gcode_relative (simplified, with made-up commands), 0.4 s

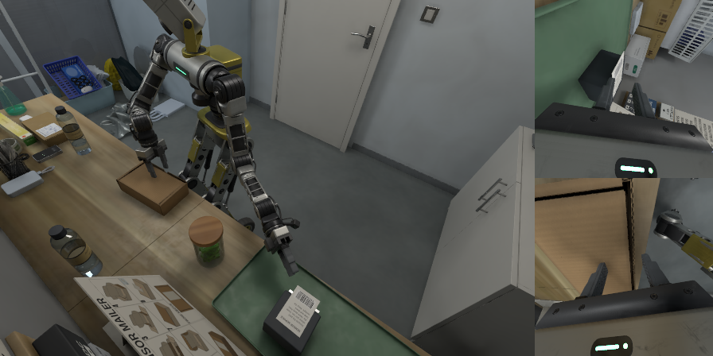R 328 96 822, 2 23 -97, -90 -41 -12, 61. L 231 763 863, 29 93 -24, 7 23 97, 32. Base. Camera 548 931 1602, -50 -48 -72, -74 67 7

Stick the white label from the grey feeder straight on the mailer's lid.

T1 G91 G1 X0.0 Y0.0 Z0.0 A0.0 B0.0 C0.0 S60.8
T2 G91 G1 X8.4 Y36.2 Z-19.4 A0.1 B-0.1 C-5.2 S26.2
